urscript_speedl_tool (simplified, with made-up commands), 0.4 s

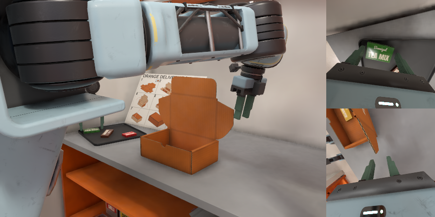R 247 182 800, -14 98 11, 78 4 62, 34. L -347 335 1215, -6 99 10, 93 2 37, 86. Base. Camera 361, 0 20 98, 100 1 0

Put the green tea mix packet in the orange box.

right: speedl(in_tool([0.000, 0.000, 0.000, 0.00, 0.00, 0.00]), a=5)
right: rq_move(175)
left: speedl(in_tool([-0.003, 0.000, 0.020, 0.00, 0.00, 0.00]), a=5)
left: rq_move(56)
set_base([0.000, 0.000, 0.000])
